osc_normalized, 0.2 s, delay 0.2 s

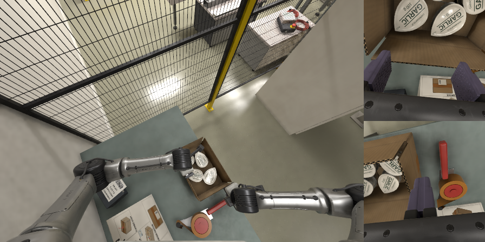R 152 -222 1085, 0 0 -100, -88 -48 0, 0. L 280 -10 1086, -3 -6 -100, -88 -47 6, 94. Base. Head 0 69. Camera 216 0 1844, 36 0 -93, 0 -100 0

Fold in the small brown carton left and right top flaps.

[0.000, 0.000, 0.000, 0.000, 0.000, 0.000, 0.98, 0.100, 0.004, -0.004, 0.024, -0.017, 0.000, -1.00, 0.000, 0.000, 0.000, 0.000, 0.000]
